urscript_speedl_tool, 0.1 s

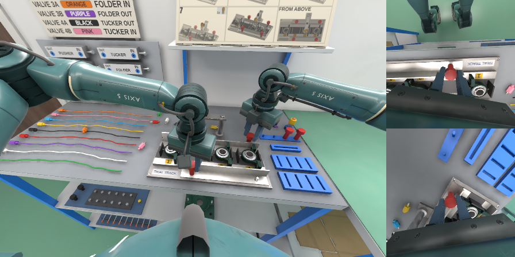R 210 343 356, 0 100 0, 61 0 -79, 26. L -4 345 231, 0 100 0, -93 0 36, 26. Base. Head 0 41. Camera 411, 0 66 75, 100 0 0

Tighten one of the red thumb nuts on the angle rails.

speedl(in_tool([0.000, 0.000, 0.000, 0.00, 0.00, 1.97]), a=5) # right
rq_move(255) # right
speedl(in_tool([0.000, 0.000, 0.000, -0.02, -0.01, 2.02]), a=5) # left
rq_move(255) # left
set_base([0.000, 0.000, 0.00])
set_head([0.00, 0.00])
